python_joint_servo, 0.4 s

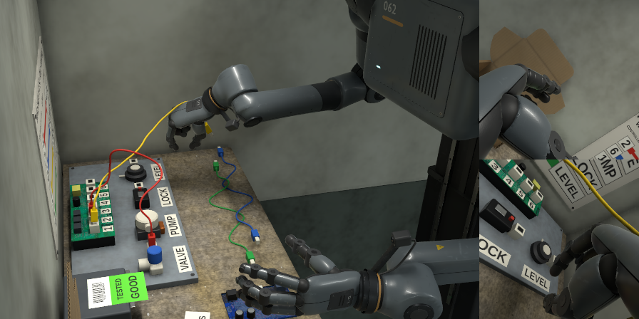R joints -28 23 -3 123 -18 -64 31, 394 -439 121, -3 -35 -93, 92 -37 11, 12, tips 17 27 123, 25 66 125, 6 44 75, -13 40 66. L joints -30 30 -26 119 19 16 84, 448 138 217, 47 -88 8, -88 -47 -4, 96, tips 17 13 122, 29 -106 123, 6 -107 125, -18 -107 121. Torso joints 791. Base. Camera 786 775 788, -35 -80 -49, -92 40 2
right.servo_j([-0.490, 0.394, -0.048, 2.154, -0.315, -1.124, 0.535])
right.gripper.move(0.012)
right.move_thumb(0.017, 0.027, 0.123)
right.move_index(0.025, 0.066, 0.125)
right.move_middle(0.006, 0.044, 0.075)
right.move_ring(-0.013, 0.040, 0.066)
left.servo_j([-0.518, 0.518, -0.455, 2.080, 0.340, 0.278, 1.464])
left.gripper.move(0.096)
left.move_thumb(0.017, 0.013, 0.122)
left.move_index(0.029, -0.106, 0.123)
left.move_middle(0.006, -0.107, 0.125)
left.move_ring(-0.018, -0.107, 0.121)
torso.move(0.791)
base.move(0.000, 0.000, 0.000)

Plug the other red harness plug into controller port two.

right.servo_j([-0.657, 0.341, -0.109, 2.046, -0.764, -1.029, 0.712])
left.servo_j([-0.517, 0.517, -0.455, 2.080, 0.340, 0.276, 1.463])
base.move(0.000, 0.000, 0.002)
